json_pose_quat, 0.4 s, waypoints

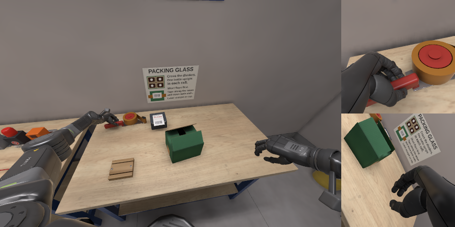R 380 -271 253, 34 -1 -94, 59 79 20, 14, tips 15 32 124, 24 61 126, 6 61 126, -10 40 66, -22 39 60. L 585 565 36, 24 -38 -89, -85 -53 0, 16, tips 16 -28 124, 23 -59 125, 4 -59 125, -13 -59 122, -28 -58 109. Base. Head 13 40. Camera 75 21 655, 74 18 -64, 23 -97 0
{"right": {"position": [0.380, -0.271, 0.253], "rotation": [0.163, 0.324, 0.931, 0.050], "gripper": 0.014, "thumb": [0.015, 0.032, 0.124], "index": [0.024, 0.061, 0.126], "middle": [0.006, 0.061, 0.126], "ring": [-0.010, 0.040, 0.066], "little": [-0.022, 0.039, 0.060]}, "left": {"position": [0.585, 0.565, 0.036], "rotation": [0.113, 0.849, -0.474, 0.203], "gripper": 0.016, "thumb": [0.016, -0.028, 0.124], "index": [0.023, -0.059, 0.125], "middle": [0.004, -0.059, 0.125], "ring": [-0.013, -0.059, 0.122], "little": [-0.028, -0.058, 0.109]}, "base": [0.000, 0.000, 0.000], "head": [0.233, 0.697]}

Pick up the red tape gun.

{"right": {"position": [0.380, -0.270, 0.253], "little": [-0.021, 0.039, 0.060]}, "left": {"position": [0.568, 0.551, 0.071], "rotation": [0.142, 0.837, -0.464, 0.254], "gripper": 0.001, "thumb": [0.020, -0.068, 0.106], "index": [0.020, -0.038, 0.116], "middle": [0.004, -0.050, 0.121], "ring": [-0.012, -0.055, 0.121], "little": [-0.027, -0.055, 0.108]}, "head": [0.232, 0.696]}
